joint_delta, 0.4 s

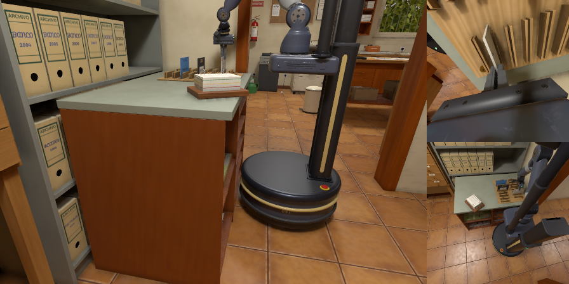R joints 3 38 104 -20 38 -82, 450 -67 891, 2 -21 -98, 100 9 0, 4. Torso joints 533. Base. Camera 74 1410 968, 26 -89 -38, -96 -29 1

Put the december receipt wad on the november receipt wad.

R500494499504508495496 B500500500
